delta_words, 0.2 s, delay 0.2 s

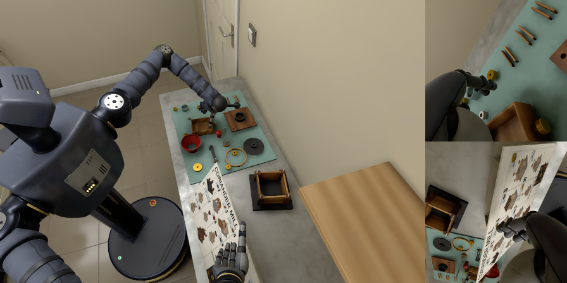R 26 645 146, 17 24 96, -10 97 -23, 96, tips 15 -12 123, 21 106 124, 4 106 125, -13 107 122, -28 104 102. L -92 943 823, -30 95 -7, 22 0 -98, 96, tips 15 12 123, 24 -105 124, 6 -106 125, -10 -40 66, -21 -39 59. Base. Camera 1019, -6 82 57, 100 7 0

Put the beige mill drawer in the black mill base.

R right 0t500500500r500500500 L left 5 near 15 cw 4t500500500i500500500m500500500r500500500l500500500 B500500500
